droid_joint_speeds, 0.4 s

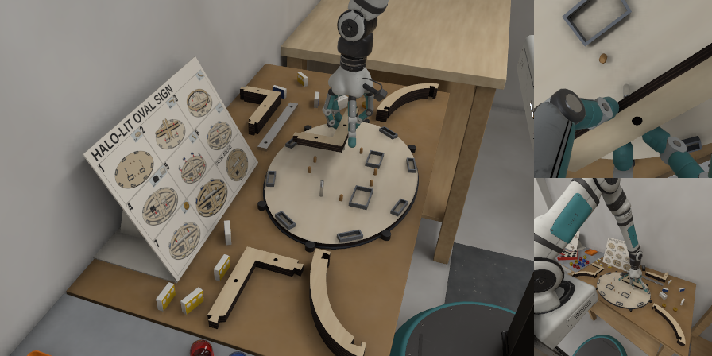R joints 16 43 114 2 22 -15, 498 -115 92, 1 0 -100, 100 -7 1, 31, tips 0 -20 147, 113 -36 129, 14 21 147, -15 21 147, -113 -36 129. Torso joints 858. Base. Camera 377 1045 786, 22 -77 -60, -96 -27 -1

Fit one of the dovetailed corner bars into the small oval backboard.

[0.04, 0.03, -0.01, 0.02, -0.02, 0.00, 0.90, 0.000, 0.000, 0.000, 0.000, 0.000, 0.000, 0.000, 0.000, 0.000, 0.000, 0.000, 0.000, 0.000, 0.000, 0.000, 0.000, 0.000, 0.000, 0.000]
